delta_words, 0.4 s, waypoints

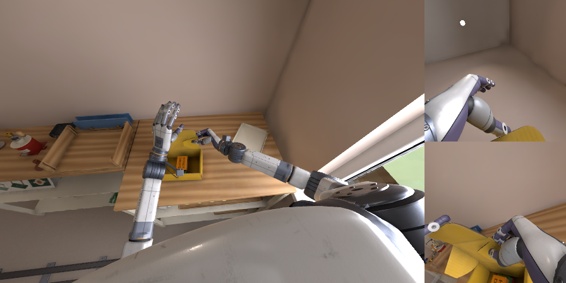R -91 549 428, -97 26 -3, -5 -9 99, 2, tips 12 35 124, 21 51 125, 5 52 124, -12 53 121, -29 52 109. L -129 385 403, 40 -3 92, -1 100 4, 96, tips 15 5 125, 21 -106 124, 4 -107 125, -13 -106 122, -28 -105 102. Base. Head -18 53. Camera 739, 0 80 60, 100 0 0

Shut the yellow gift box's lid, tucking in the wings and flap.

R up 1 near 4 tipaway 3 close 2t504517494i499493497m500497499r500500500l502499500 L down 38 near 39 tipnear 1t500513495i500500500m500500500r500500500l500500501 B500500500 E500500
